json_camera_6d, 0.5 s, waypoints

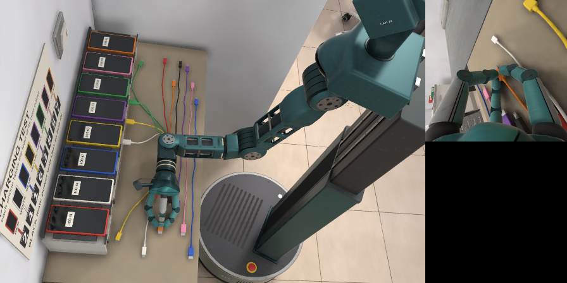R -156 248 1225, -10 99 6, -13 -8 99, 7, tips 0 -4 146, 13 8 151, -14 8 151. Base. Camera 1228, 17 -47 -87
{"arm": {"position": [-0.156, 0.248, 1.225], "rotation": [-0.986, -0.095, -0.134, -0.127, -0.075, 0.989], "gripper": 0.007, "thumb": [0.000, -0.004, 0.146], "index": [0.013, 0.008, 0.151], "middle": [-0.014, 0.008, 0.151]}, "base": [0.000, 0.000, 0.000]}

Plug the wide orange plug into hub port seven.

{"arm": {"position": [-0.152, 0.237, 1.206], "rotation": [-0.987, -0.095, -0.133, -0.126, -0.076, 0.989], "gripper": 0.000, "thumb": [0.000, -0.004, 0.146], "index": [-0.003, -0.002, 0.142], "middle": [0.002, -0.001, 0.143]}, "base": [0.000, 0.000, 0.000]}
